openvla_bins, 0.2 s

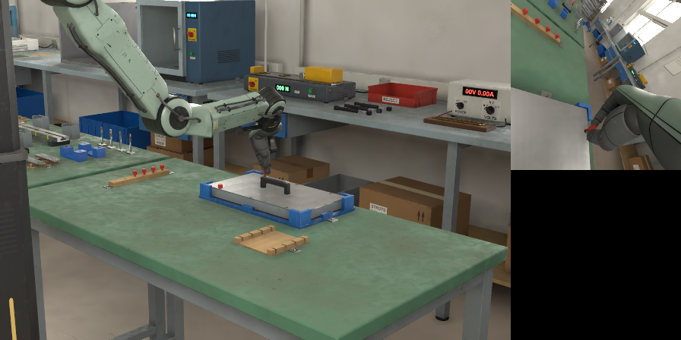R 31 -9 2211, 19 91 37, -26 -32 91, 0, tips 20 44 149, 21 70 150, 8 54 76, -13 52 67. Base. Camera 624, 0 -97 -26

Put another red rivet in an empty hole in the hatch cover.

128 131 129 128 128 128 0 128 128 128 128 128 128 128 128 128 128 128 128 128 128 128
